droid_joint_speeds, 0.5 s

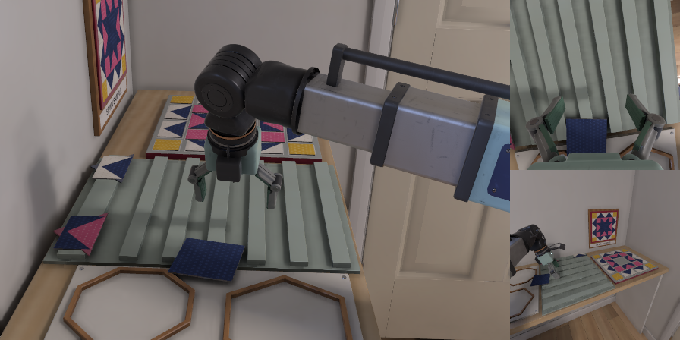R joints -18 96 77 77 -20 -90 -105, 676 118 63, 19 -30 -93, -85 -53 0, 96. Torso joints 546. Base. Camera 141 730 510, 57 -70 -44, -76 -65 4

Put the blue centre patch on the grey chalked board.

[-0.24, -0.05, 0.006, 0.006, -0.01, -0.05, 0.31, 0.00, 0.000, 0.000, 0.000, 0.000]
